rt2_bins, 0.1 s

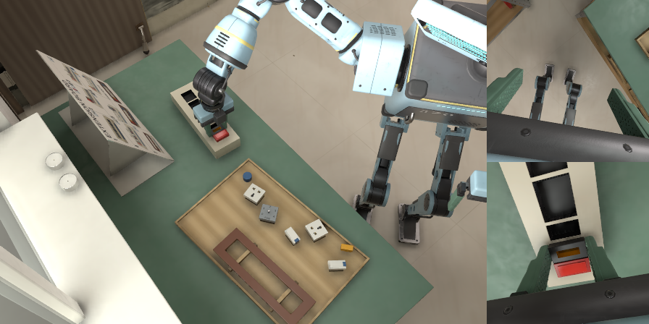R 229 -675 64, 0 -1 -100, -73 69 -1, 44. L 462 16 260, 0 0 -100, 0 -100 0, 110. Base. Camera 1002 -358 1204, -50 -16 -85, -23 97 -4

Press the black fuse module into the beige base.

0 128 128 127 128 128 128 120 128 128 128 128 128 128 0 128 128 128
